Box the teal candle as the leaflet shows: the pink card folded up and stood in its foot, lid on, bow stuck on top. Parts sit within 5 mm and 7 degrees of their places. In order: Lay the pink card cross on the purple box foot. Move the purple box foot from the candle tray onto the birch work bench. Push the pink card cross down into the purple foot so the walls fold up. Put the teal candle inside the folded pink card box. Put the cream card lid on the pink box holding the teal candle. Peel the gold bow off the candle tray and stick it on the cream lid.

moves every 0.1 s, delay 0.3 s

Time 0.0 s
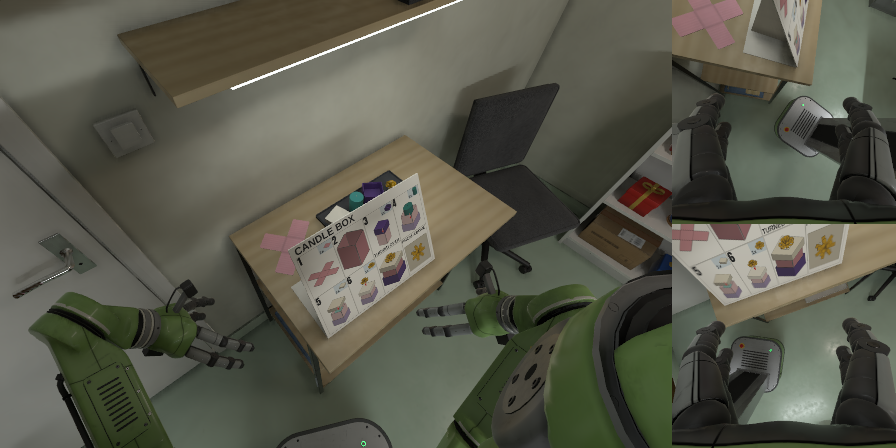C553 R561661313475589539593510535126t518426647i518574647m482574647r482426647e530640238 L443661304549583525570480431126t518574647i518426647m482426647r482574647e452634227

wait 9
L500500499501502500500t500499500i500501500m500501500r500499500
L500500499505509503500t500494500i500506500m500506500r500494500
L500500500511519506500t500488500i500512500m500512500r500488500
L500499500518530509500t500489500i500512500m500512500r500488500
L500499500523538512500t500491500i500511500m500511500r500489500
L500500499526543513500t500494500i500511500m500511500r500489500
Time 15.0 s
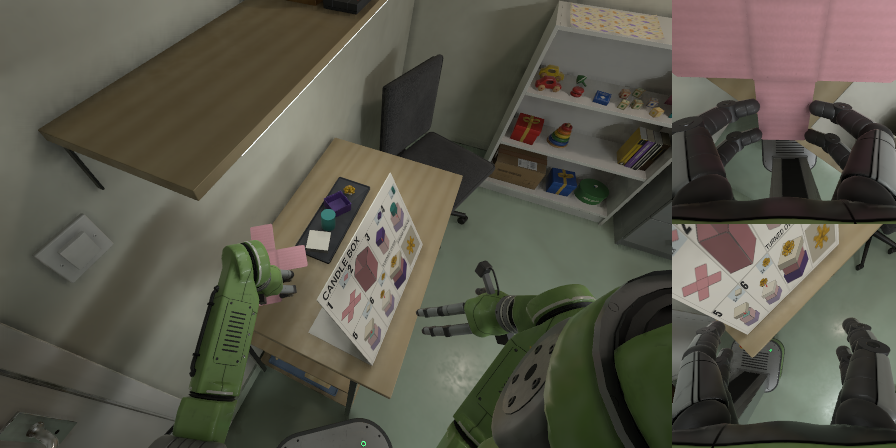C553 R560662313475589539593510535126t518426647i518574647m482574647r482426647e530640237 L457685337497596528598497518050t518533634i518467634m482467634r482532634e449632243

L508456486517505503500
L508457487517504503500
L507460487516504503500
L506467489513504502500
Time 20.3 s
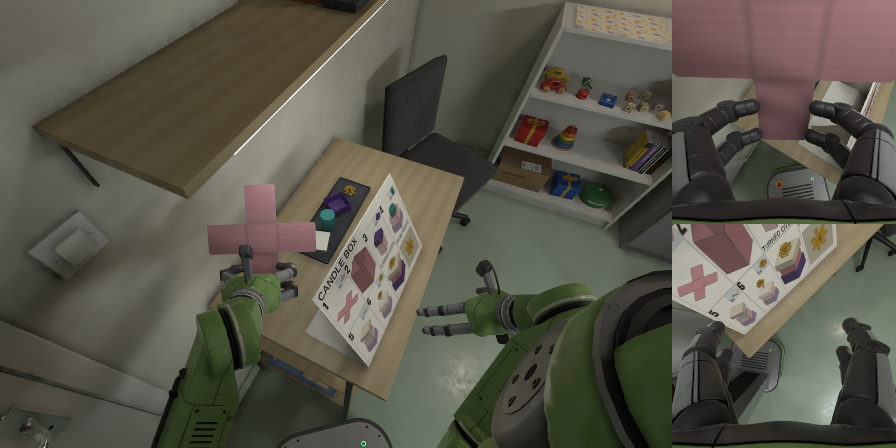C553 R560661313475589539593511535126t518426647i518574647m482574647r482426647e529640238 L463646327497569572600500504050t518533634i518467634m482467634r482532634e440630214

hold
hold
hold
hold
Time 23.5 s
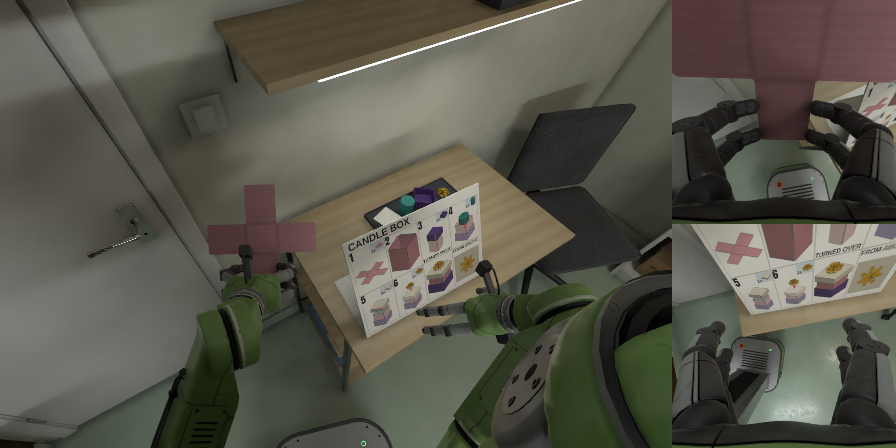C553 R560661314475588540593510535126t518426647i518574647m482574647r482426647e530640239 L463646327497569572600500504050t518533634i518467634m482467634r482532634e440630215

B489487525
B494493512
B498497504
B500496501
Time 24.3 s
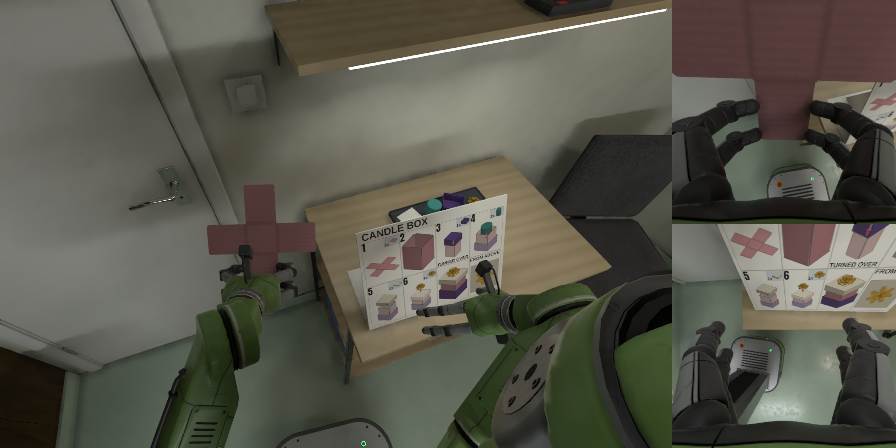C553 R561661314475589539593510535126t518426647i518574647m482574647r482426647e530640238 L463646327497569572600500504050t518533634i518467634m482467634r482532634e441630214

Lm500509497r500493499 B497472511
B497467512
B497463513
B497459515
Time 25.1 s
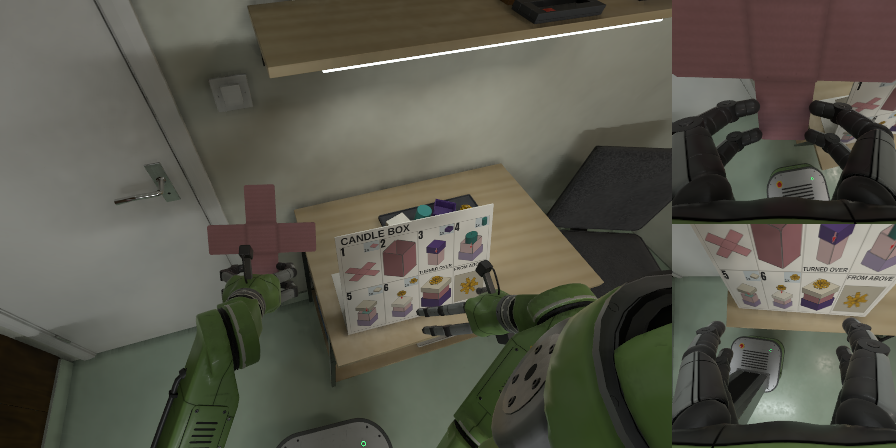C553 R561661314476589539593510535126t518426647i518574647m482574647r482426647e533640239 L463646327497569572600500504050t518533634i518467634m482467634r482532634e443630214

B496442521
B496439522
B495437523
B495435524
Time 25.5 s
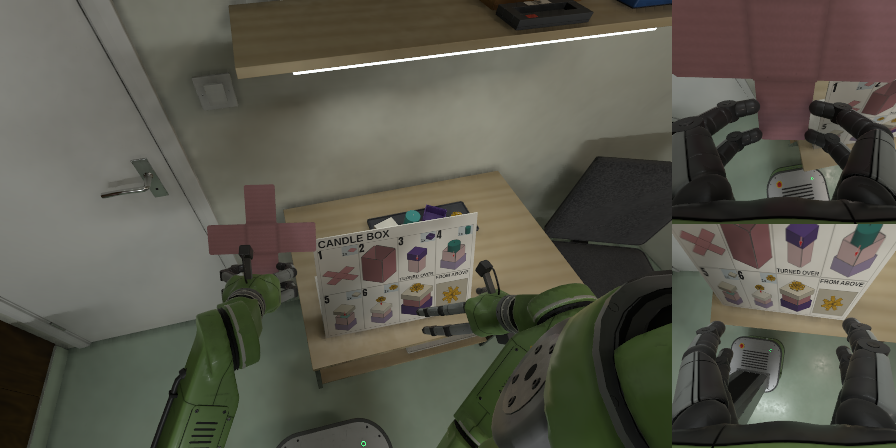C553 R561661314475589539593510535126t518426647i518574647m482574647r482426647e530640238 L463646327497569572600500504049t518533634i518467634m482467634r482532634e441630214

B495433525
B495431526
B495430526
B495429526
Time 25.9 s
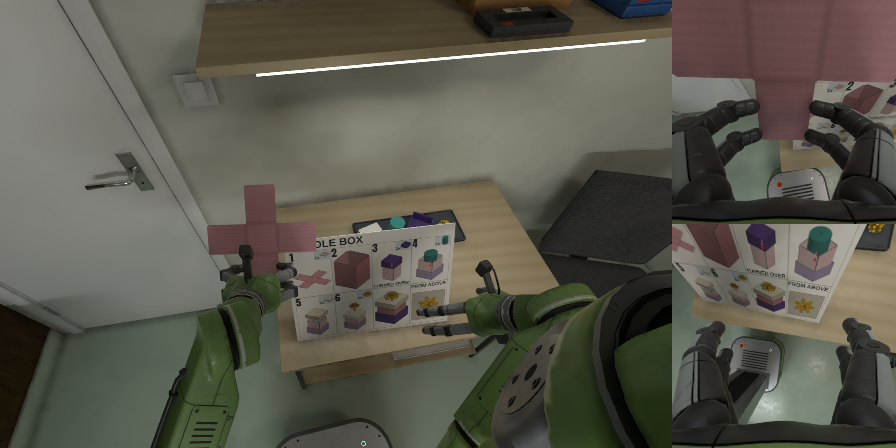C553 R561661314475589539593510535126t518426647i518574647m482574647r482426647e530640238 L463646327497569572600500504049t518533634i518467634m482467634r482532634e441630214

B495428526
B495428526
B495428526
B495429526
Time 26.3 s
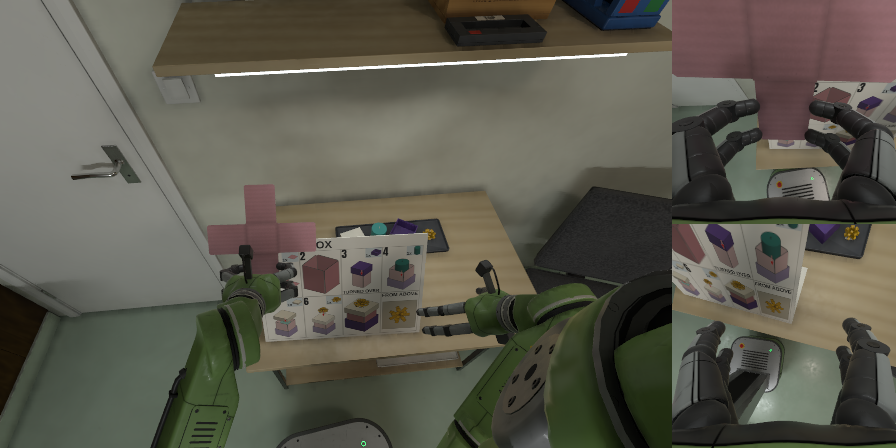C553 R561661314475589539593510535126t518426647i518574647m482574647r482426647e530640238 L463646327497569572600500504049t518533634i518467634m482467634r482532634e440630214

B495430526
B495431526
B495431525
B496434524
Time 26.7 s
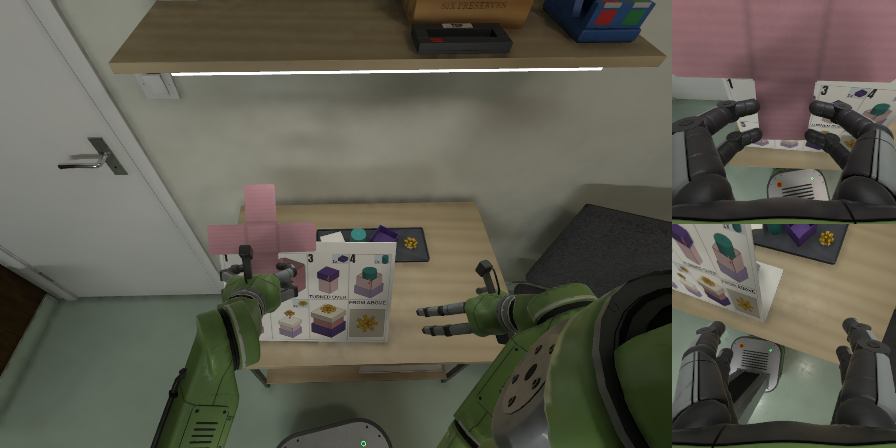C553 R560661314475589539593510535126t518426647i518574647m482574647r482426647e530640238 L463646327497569572600500504049t518533634i518467634m482467634r482532634e440630214

B496436524
B496438523
B495440522
B495444521
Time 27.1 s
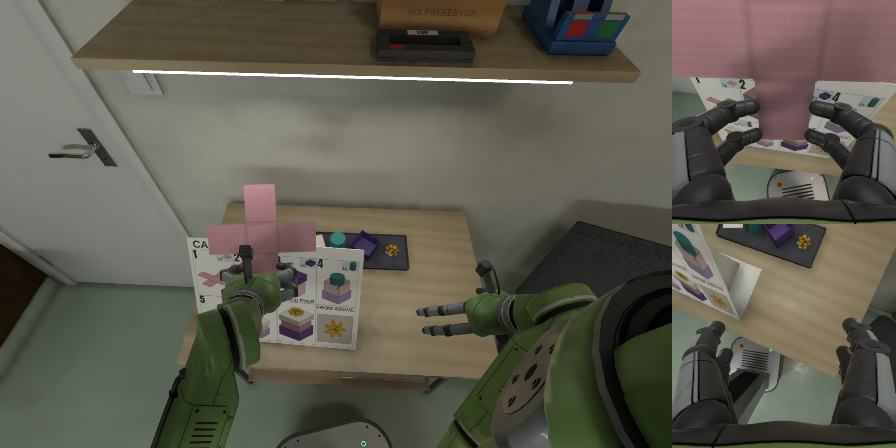C553 R560661314475589539593510535126t518426647i518574647m482574647r482426647e533640239 L463646327497569572600500504049t518533634i518467634m482467634r482532634e444630214

B496447520
B496450518
B496453517
B497457516
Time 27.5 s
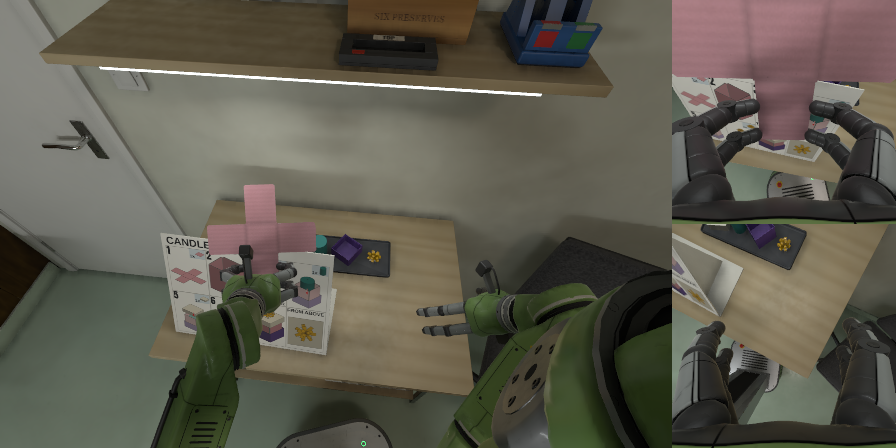C553 R560661313475589539593511535126t518426647i518574647m482574647r482426647e532640238 L463646327497569572600500504049t518533634i518467634m482467634r482532634e443630214

B497461514
B497466512
B497470511
B498474510
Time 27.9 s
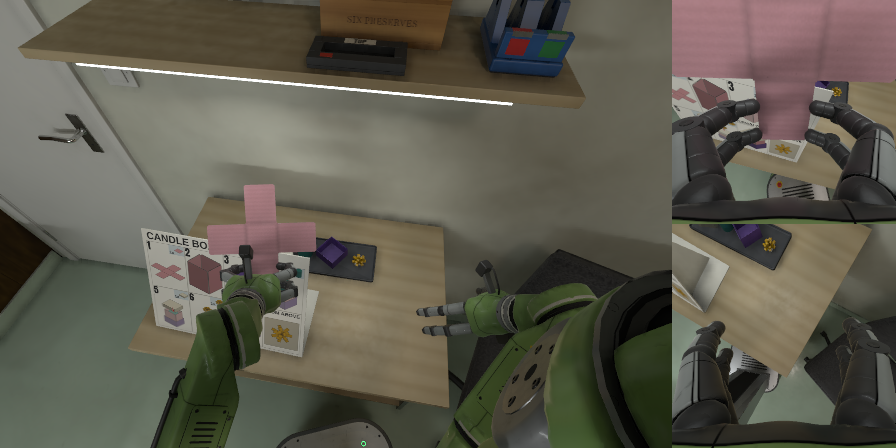C553 R560661314475589539593510535126t518426647i518574647m482574647r482426647e529640238 L463646327497569572600500504049t518533634i518467634m482467634r482532634e440630214

B498478508
B499483506
B499488504
B499493503
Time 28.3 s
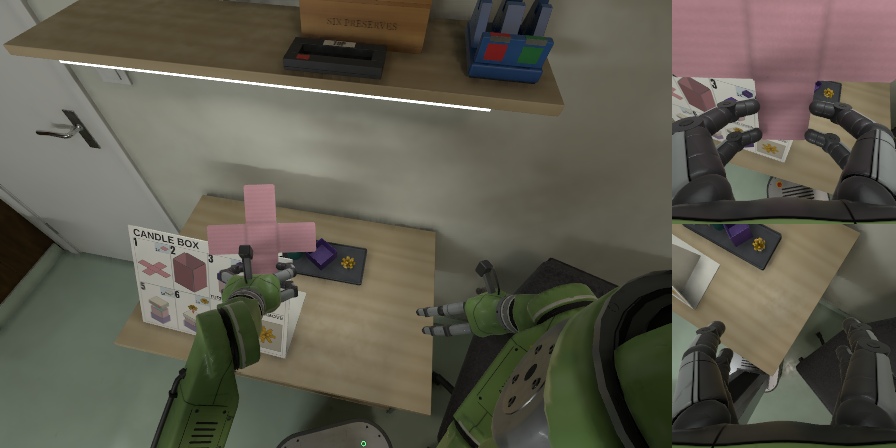C553 R560661313475589539593511535126t518426647i518574647m482574647r482426647e529640238 L463646327497569572600500504049t518533634i518467634m482467634r482532634e440630214

hold
hold
hold
hold
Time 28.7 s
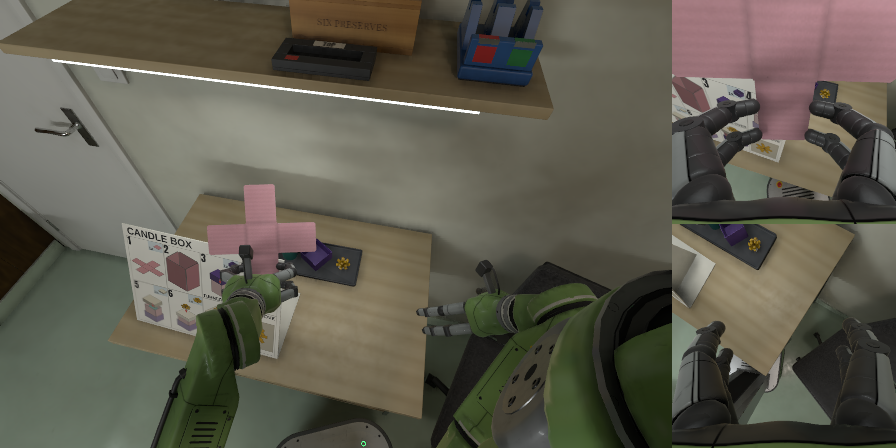C553 R560661313475589539593511535126t518426647i518574647m482574647r482426647e529640238 L463646327497569572600501504049t518533634i518467634m482467634r482532634e439630214

hold
hold
B502500500
B510500500
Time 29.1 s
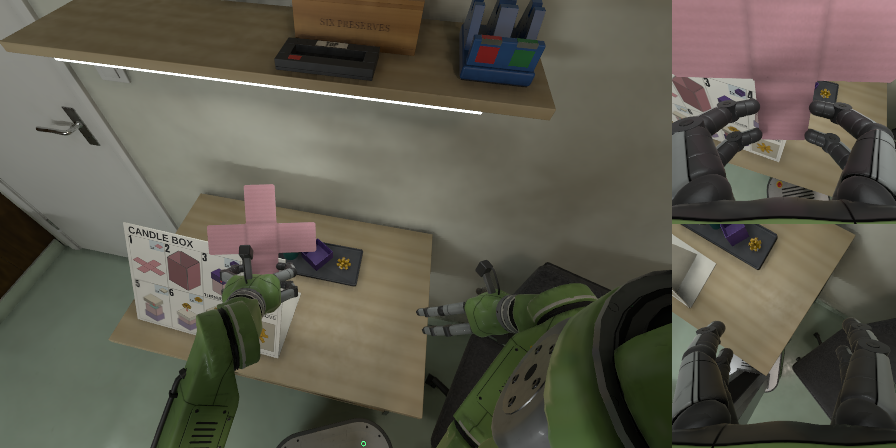C553 R561661314475589539593510535126t518426647i518574647m482574647r482426647e530640238 L463646327497569572600500504049t518533634i518467634m482467634r482532634e441630214

B521500500
B527500499
B522500499
hold
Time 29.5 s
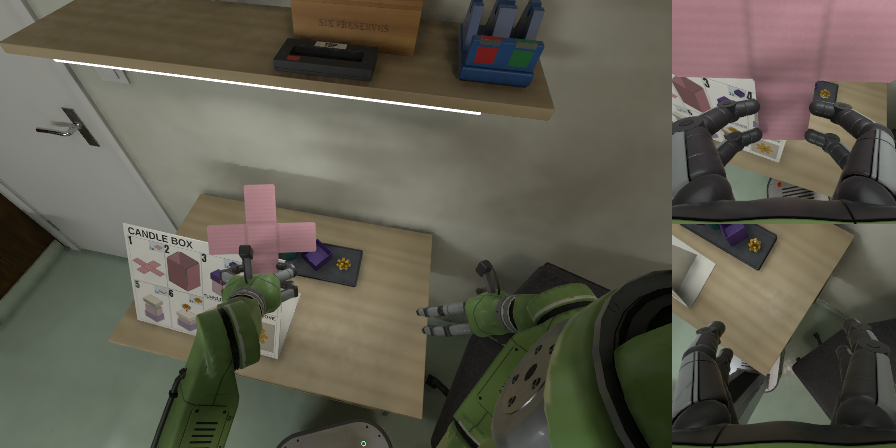C553 R560661314475588540593510535126t518426647i518574647m482574647r482426647e529640239 L463646327497569572600500504049t518533634i518467634m482467634r482532634e440630215

hold
hold
hold
hold
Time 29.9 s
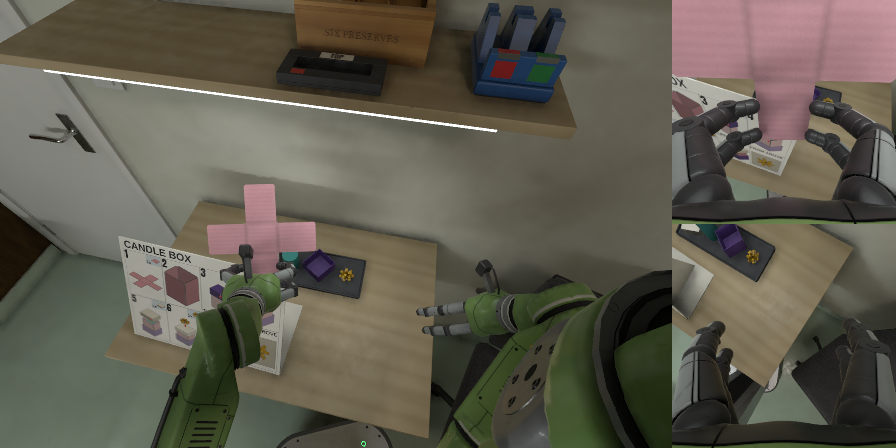C554 R561661313475589539593510535126t518426647i518574647m482574647r482426647e531640236 L463647326497570572600500504049t518533634i518467634m482467634r482532634e441629212

hold
hold
hold
hold
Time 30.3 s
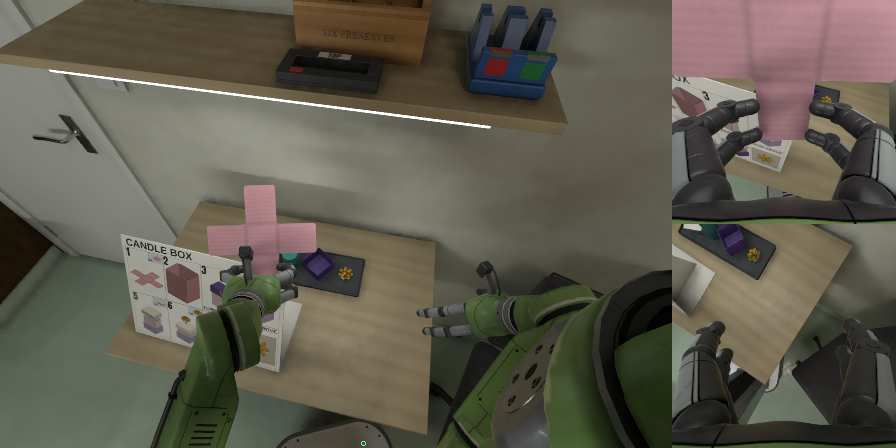C553 R560661314475588540593510535126t518426647i518574647m482574647r482426647e529640240 L463646328497569572600500504049t518533634i518467634m482467634r482532634e440630216

hold
R502501502501496495500t500502500i500499500m500499500r500501500
R504504509501492490500t500507500i500493500m500493500r500507500
R505507514501489486500t500512500i500488500m500488500r500512500
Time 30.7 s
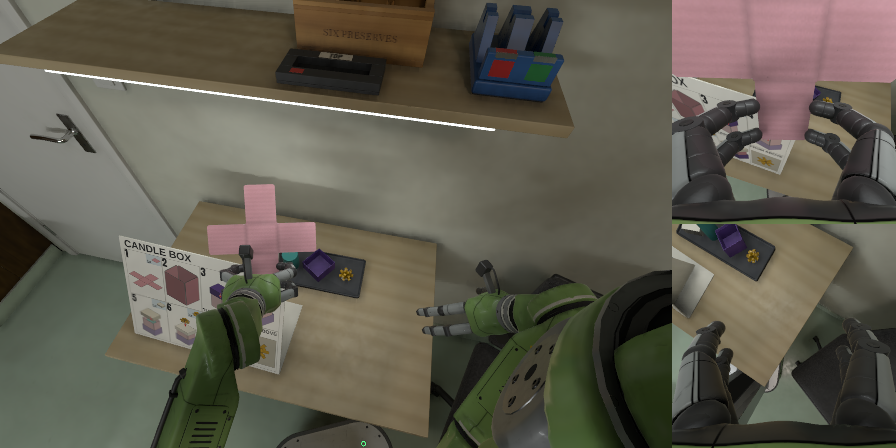C553 R561661313475589539593510535126t518426647i518574647m482574647r482426647e530640237 L463647327497570572600500504049t518533634i518467634m482467634r482532634e441629213

R505508516501488485500t500511500i500489500m500489500r500511500
R504508517501488485500t500509499i500490499m500490499r500510499
R505507516501488484500t500506500i500489500m500489500r500511500
R505507515501488484500t500504500i500491500m500491500r500510500
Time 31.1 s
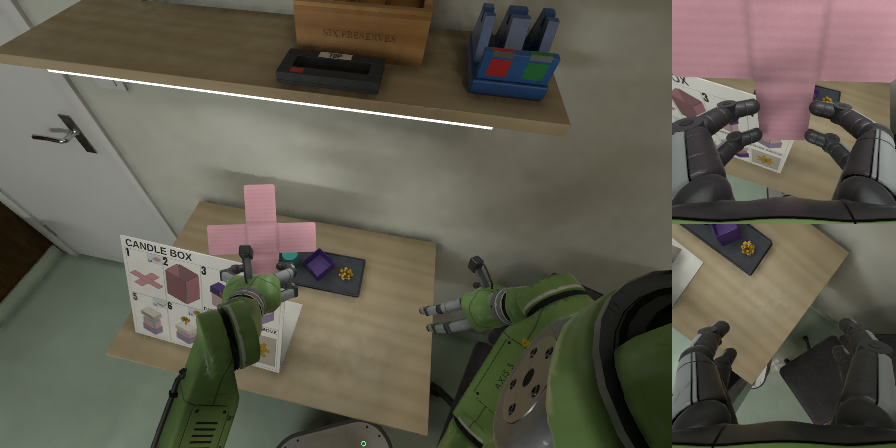C553 R562663317482591538590499544117t518433647i518567647m482567647r482433647e533641239 L463646327497569572600500504049t518533634i518467634m482467634r482532634e440630215

R505507514502488485500t500505500i500495500m500495500r500505500
R505508514502488485500t500506500i500497500m500497500r500503500
R505508514502488484500t500502501i500490500m500490500r500510500
R505507515501488484500t500498500i500499500m500499500r500501500
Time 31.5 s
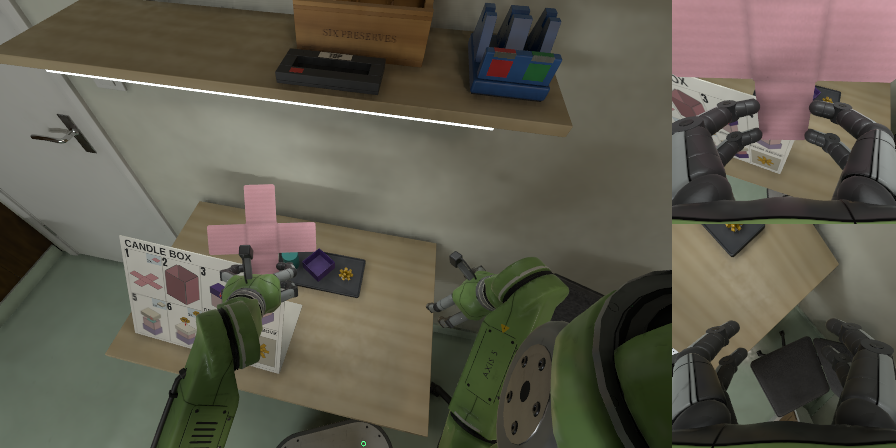C553 R564666324496593537579480559094t518443647i518554647m482554647r482447647e537642238 L463646327497569572600500504049t518533634i518467634m482467634r482532634e440630214

R505508515501489485500t500502500
R505508515501488485500
R505508515502488485500
R505508514502488485500
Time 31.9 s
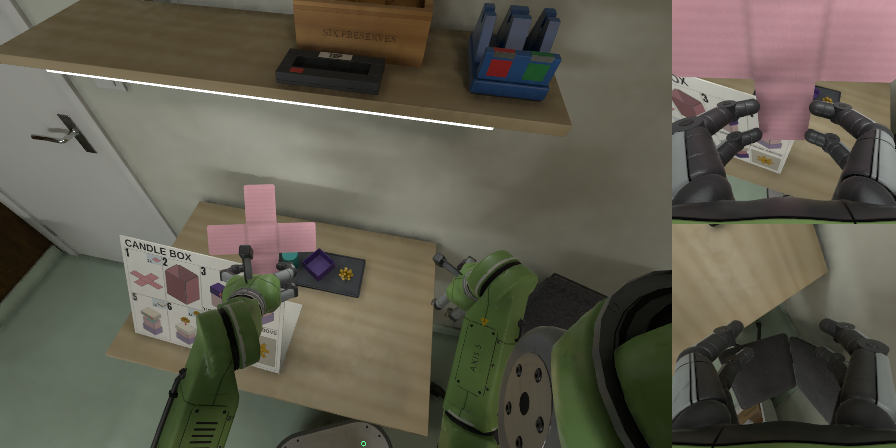C553 R567670330510592539561463570084t518447647i518547647m482547647r482454647e539643239 L463646327497569572600500504049t518533634i518467634m482467634r482532634e440630214

R505508514502488485500
R505507514501488484500
R505508514501488484500
R505508514502488485500
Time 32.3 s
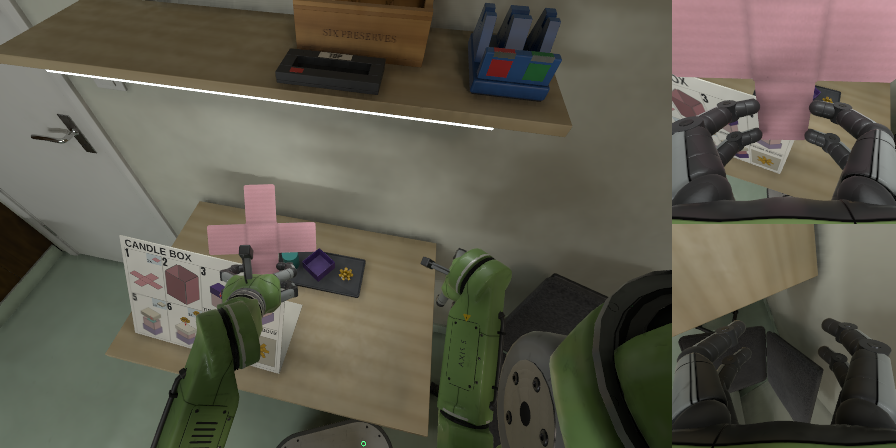C553 R569673336521588542542453578085t518449647i518550647m482550647r482450647e541644238 L463646327497569572600500504049t518533634i518467634m482467634r482532634e440630214

R505509514502488485500
R505508515501488484500
R505508515501488484500
R505508514502488485500
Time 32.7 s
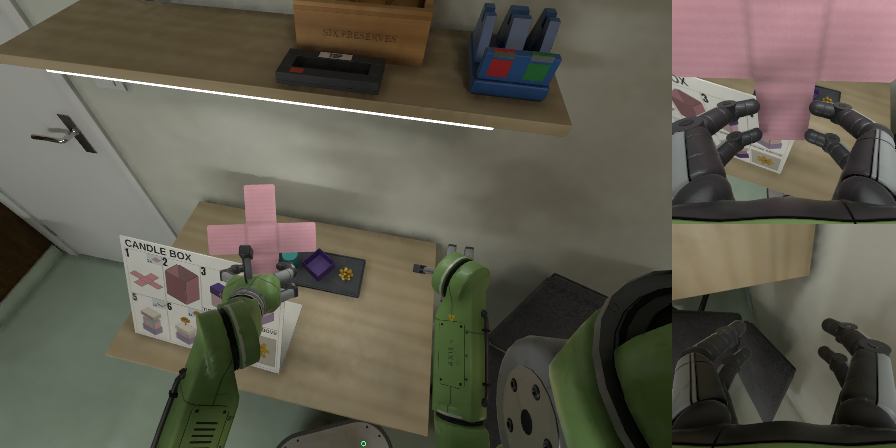C553 R572676342532582548517446582085t518450647i518550647m482550647r482450647e542644238 L463646327497569572600500504049t518533634i518467634m482467634r482532634e440630214

R505509514502488485500
R505509514501488485500
R506509514501487485500
R506508513501487485500
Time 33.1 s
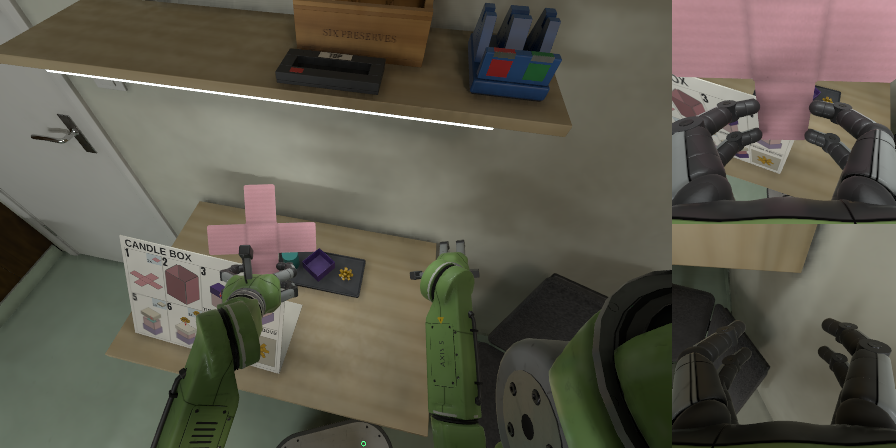C553 R574679349541573555490444582085t518450647i518550647m482550647r482450647e543645238 L463646327497569572600500504049t518533634i518467634m482467634r482532634e440630214

R506508513502488484500
R506508514502488484500
R506509514501488485500
R505508513501489486500
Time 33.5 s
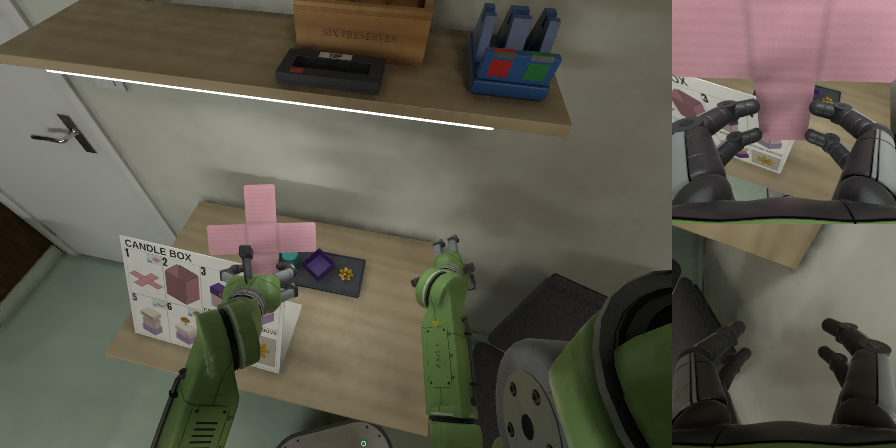C553 R577683356545562564461449576085t518450647i518550647m482550647r482450647e543646238 L463646327497569572600500504049t518533634i518467634m482467634r482532634e440630214

R505507511501490488500
R503505506501494492500
hold
hold
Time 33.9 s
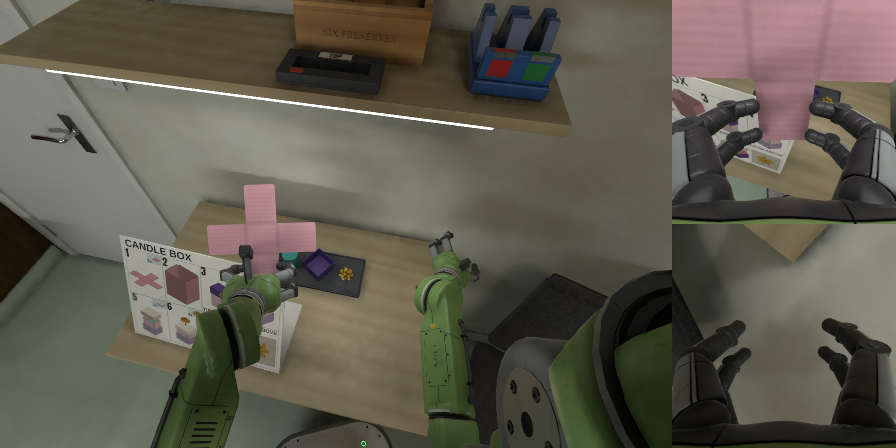C553 R579687362546551573439459567085t518450647i518550647m482550647r482450647e543646240 L463646327497569572600500504049t518533634i518467634m482467634r482532634e440630214

hold
hold
hold
R500499499
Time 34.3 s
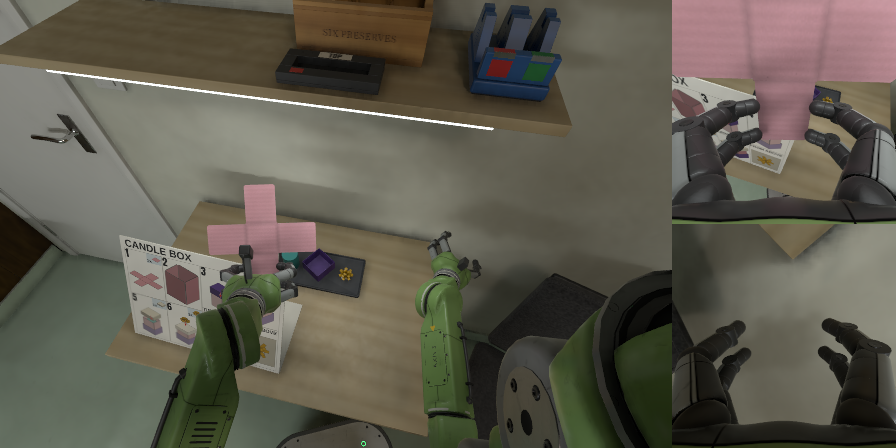C553 R580688364545547576432463564085t518450647i518550647m482550647r482450647e543647241 L463646327497569572600500504049t518533634i518467634m482467634r482532634e440630214

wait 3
R500498500500499499500
R499493505500496494500
R495485513500490484500
R488476523499482471500
R478467531499475459500
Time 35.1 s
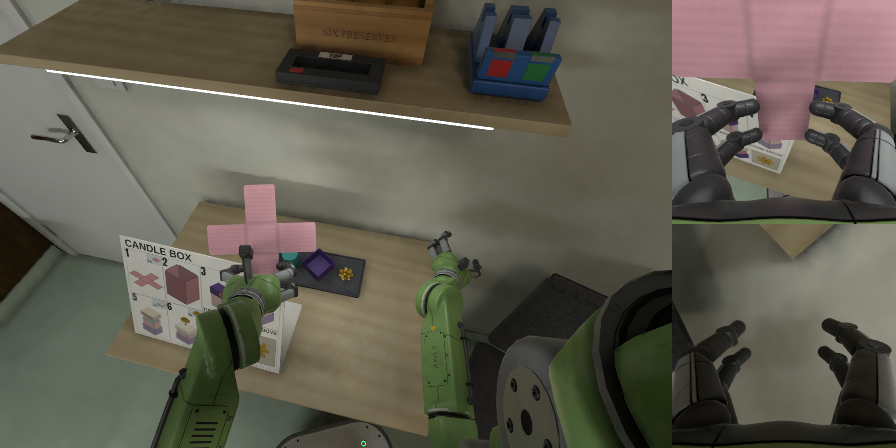C553 R580687364545547576431464563085t518450647i518550647m482550647r482450647e543646241 L463646327497569572600500504049t518533634i518467634m482467634r482532634e440630214

R464461537499469447500
R447459539499465437500
R428462537500461427500
R410471531502458421500
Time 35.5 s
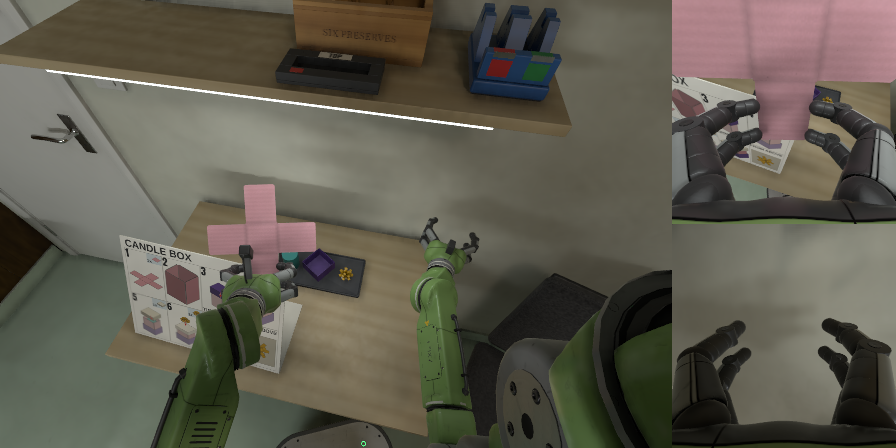C553 R574676375540528587409502541085t518450647i518550647m482550647r482450647e543647243 L463646327497569572600500504049t518533634i518467634m482467634r482532634e440630214

R397487520504455416500
R394505507506454415500
R398523493508454415500e498495519
R411537482511453419500
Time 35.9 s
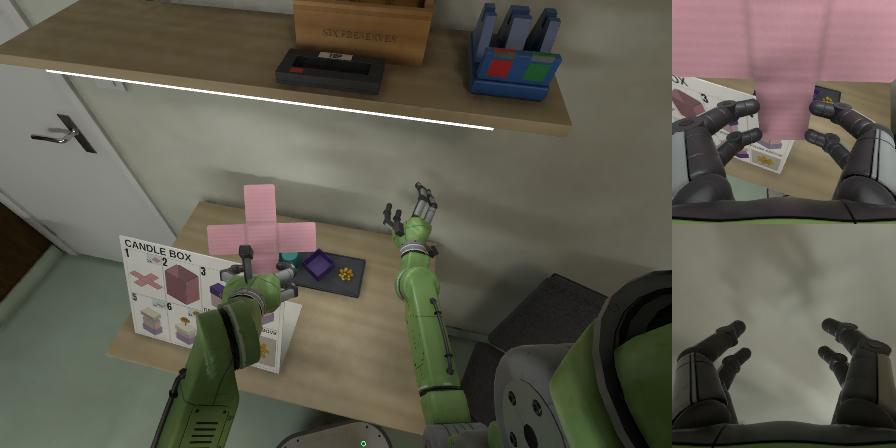C553 R547663389508506599438579500085t518450647i518550647m482550647r482450647e544647250 L463646327497569572600500504049t518533634i518467634m482467634r482532634e440630214

R430547474511454425500
R450552471510456433500
R468548472508460442500
R483540475506466453500
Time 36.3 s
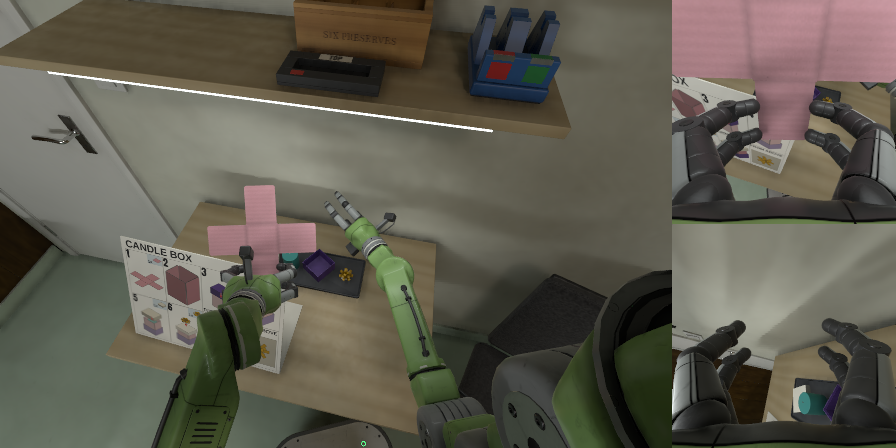C553 R504671388457519588552585507085t518450647i518550647m482550647r482450647e544646258 L463647327497569572600500504049t518533634i518467634m482467634r482532634e440630214

R493531480504473465500
R498520486503482477500
R500509493501491488500
hold
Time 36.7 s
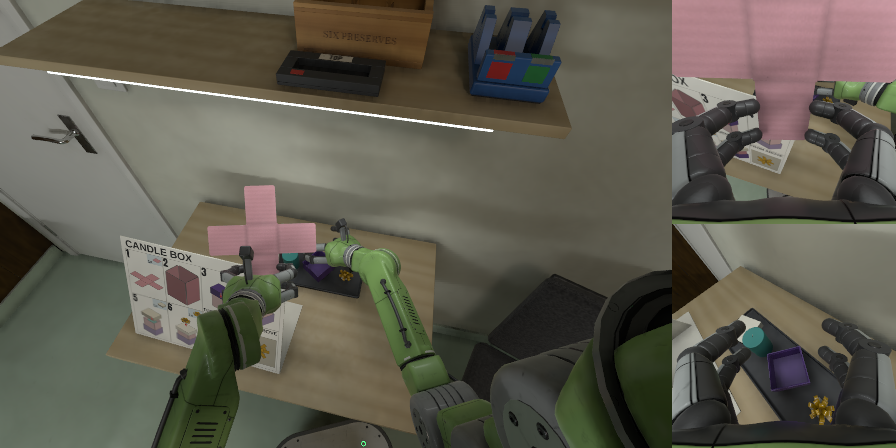C553 R489692377445554564582519555085t518450647i518550647m482550647r482450647e542645263 L463647327497569572600500504049t518533634i518467634m482467634r482532634e440630213

hold
R497504502 L500498499
R494511506500499500500
R493514507
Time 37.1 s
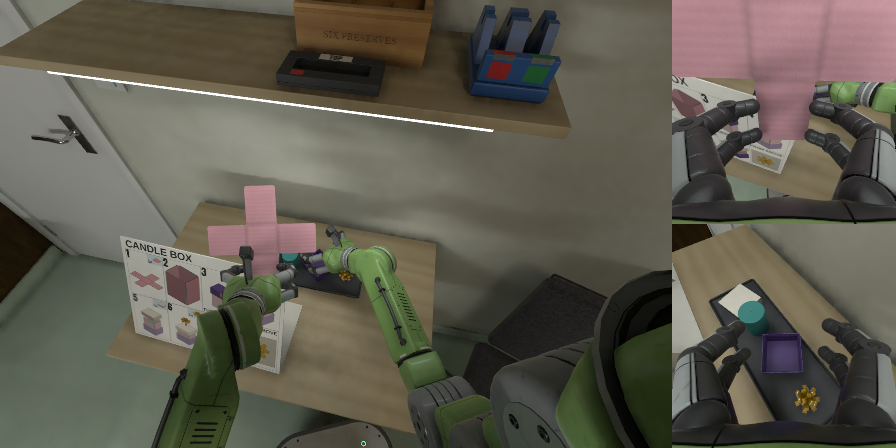C553 R488698373448564556573500568085t518450647i518550647m482550647r482450647e541645264 L463647327497569572600500504049t518533634i518467634m482467634r482532634e440630213

R494513506
R496508504
R498504501
hold
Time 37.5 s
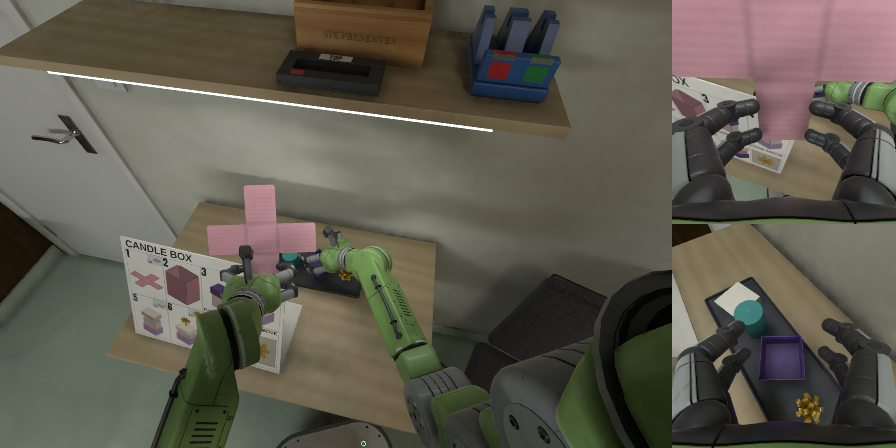C553 R486702375447564555573500569085t518450647i518550647m482550647r482450647e540645268 L463647327497569572600500504049t518533634i518467634m482467634r482532634e440630213

hold
R500499499
hold
hold
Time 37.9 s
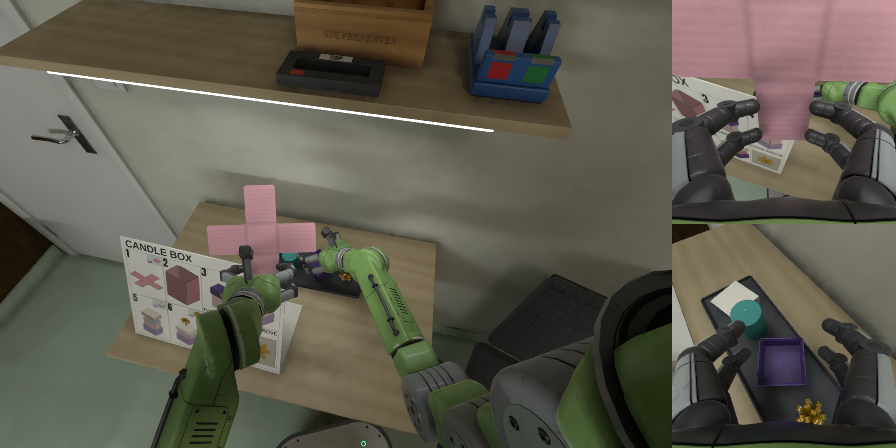C553 R485704376447564556573500569085t518450647i518550647m482550647r482450647e539645270 L463647327497569572600500504049t518533634i518467634m482467634r482532634e440630213

hold
hold
R500500499 Li500508499r500492498
hold
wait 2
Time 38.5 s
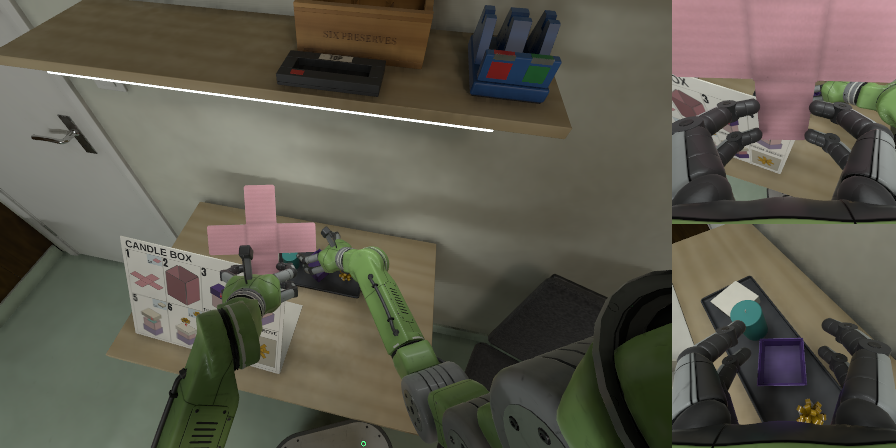C553 R485704376448564556573500569085t518450647i518550647m482550647r482450647e539645270 L463647327497569572600500504049t518533634i518467634m482467634r482532634e441630213

R501507497
R501514494t500503500i500498500m500498500r500502500
R500517494i500495500m500495500r500505500
R500516496t500510500i500485500m500485500r500515500
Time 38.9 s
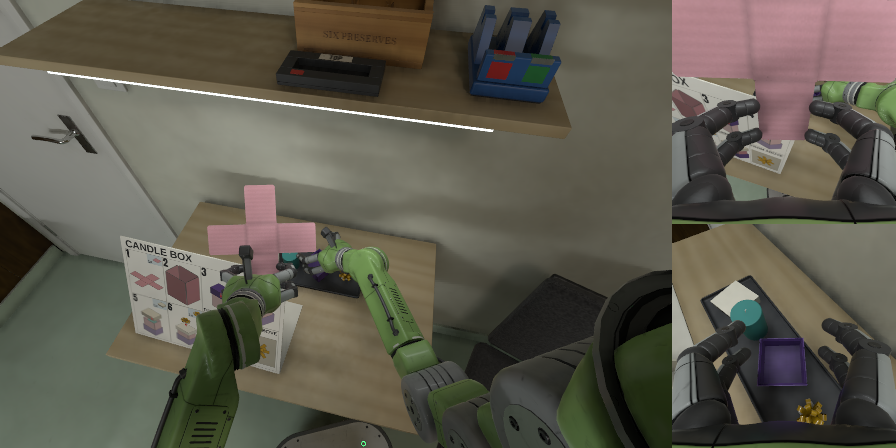C553 R485704376448564556573500569085t518450647i518550647m482550647r482450647e539645270 L463647327497569572600500504049t518533634i518467634m482467634r482532634e441630213

R500516498t500500499i500498500m500498500r500502500
R501515498t500499500i500502500m500502500r500497500
R500509499t500496500m500506500
hold
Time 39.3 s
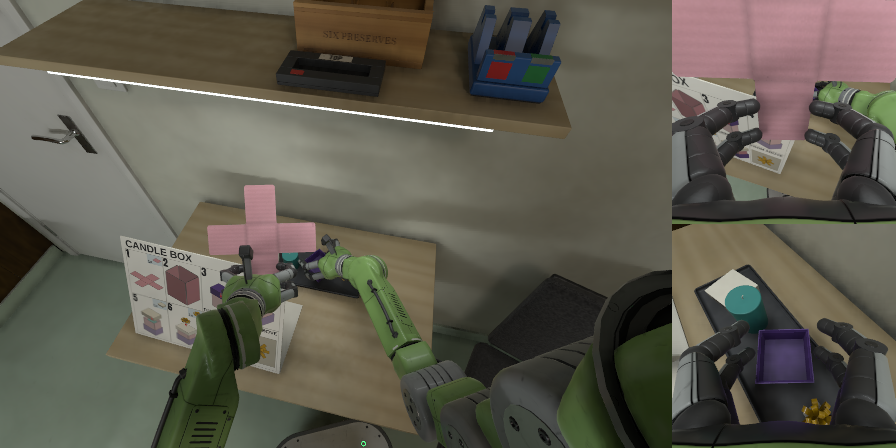C553 R485711375447564556573500569070t518456647i518542647m482542647r482458647e539645270 L463647327497569572600500504049t518533634i518467634m482467634r482532634e440630214

Rm500501500
Rt500503500i500498500m500497500r500502500
Rt500505500i500495500m500496500r500505500
Rm500496500
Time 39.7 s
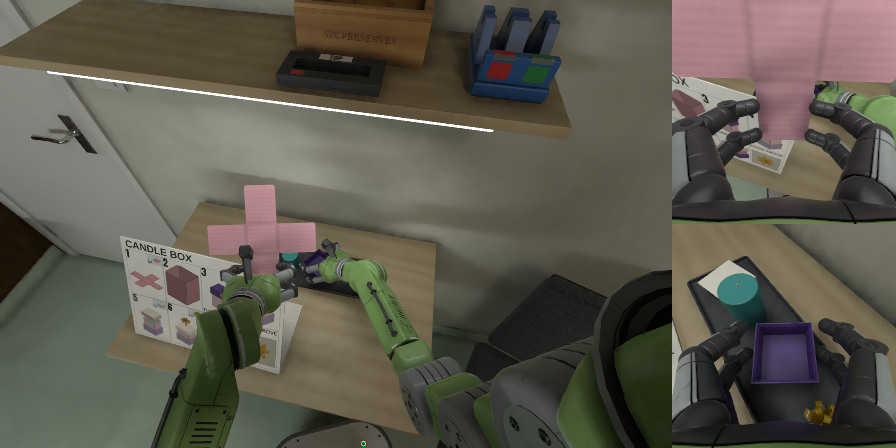C553 R485715374448564556573500569078t518452647i518547647m482548647r482453647e539645271 L463647327497569572600500504049t518533634i518467634m482467634r482532634e441630213

Rt500504500i500495500m500495500r500505500
Ri500496500r500504500
Rt500510499i500485498m500485498r500515498
Rt500517497i500476495m500475495r500524495
Rt500499500i500503500m500499500r500501500
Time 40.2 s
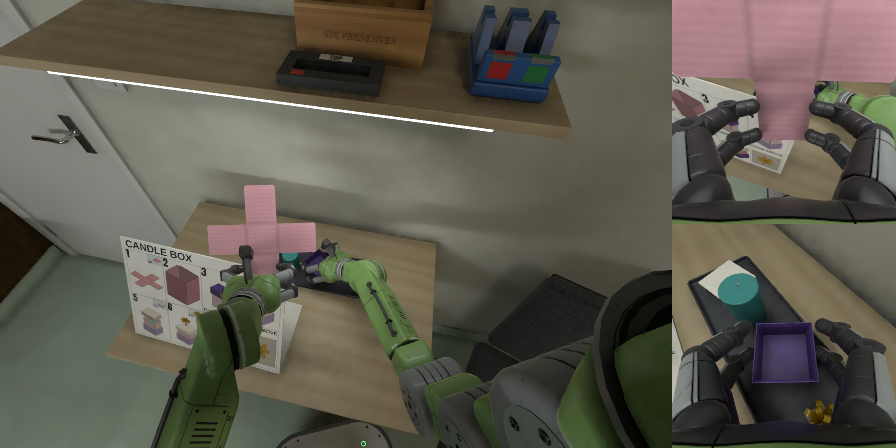C553 R485715375448564556573500569070t518457647i518543647m482544647r482457647e539645272 L463647327497569572600500504049t518533634i518467634m482467634r482532634e441630214

Rt500493501m500499500
Ri500515502
hold
Rr500502500
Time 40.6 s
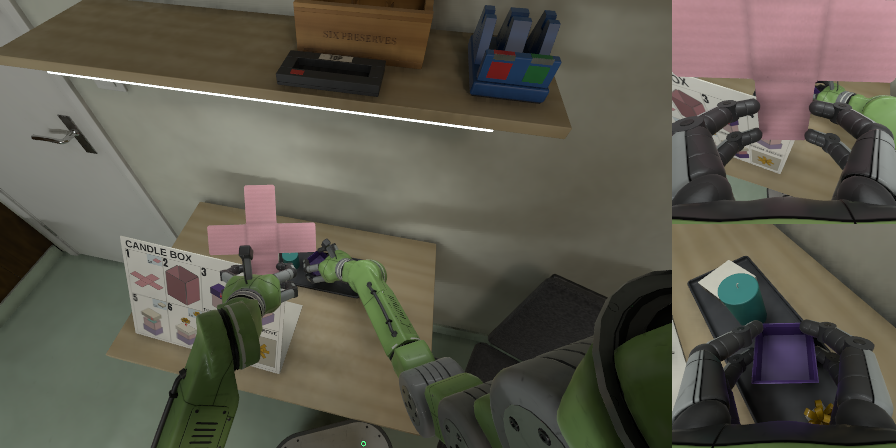C553 R485715375448564556573500569040t518470645i518525644m482541646r482459646e539645271 L463647327497569572600500504049t518533634i518467634m482467634r482532634e440630213

Rm500497500r500503500
hold
hold
R501491499m500496500r500504500
R502483499
